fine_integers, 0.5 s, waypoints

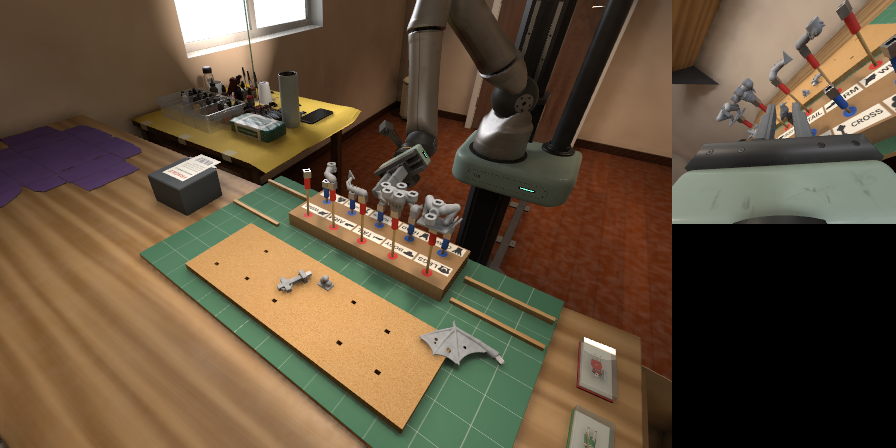R 571 -116 118, 100 7 -2, 4 -74 -67, 23. Base. Camera 1122 138 491, -66 -44 -61, -56 83 0
57079,-11559,11773,-18208,6198,-17315,2250,0,0,0

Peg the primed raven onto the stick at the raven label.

55952,-11650,11761,-18213,6200,-17306,2250,-15,1,-3
